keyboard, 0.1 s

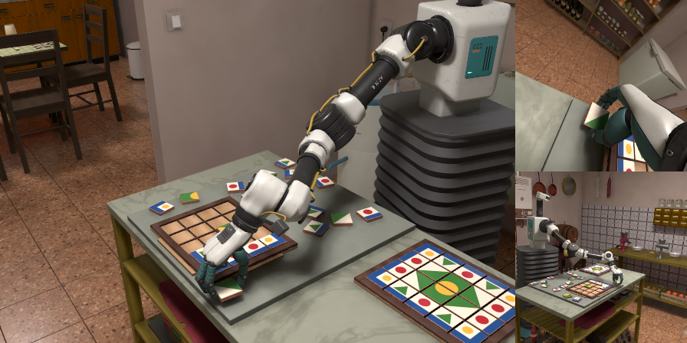R -89 701 869, 0 100 0, -90 0 -44, 46, tips 15 16 124, 24 77 126, 6 78 125, -10 40 59, -21 40 54. Base. Camera 751, -1 45 90, 100 3 0

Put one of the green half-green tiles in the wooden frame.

> d9 r6 s3 q1 x15
